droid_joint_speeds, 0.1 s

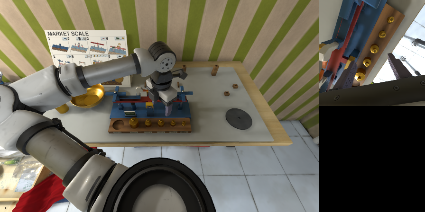R joints -68 102 78 133 73 90 -18, 578 -8 153, 0 -1 -100, -76 -65 0, 70. Torso joints 651. Base. Head 0 52. Camera 245 0 586, 61 0 -79, 0 -100 0

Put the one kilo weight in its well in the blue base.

[-0.57, -0.15, -0.16, -0.30, 0.00, 0.28, 1.20, 0.36, -0.001, 0.000, 0.000, 0.00, 0.00, 0.00]
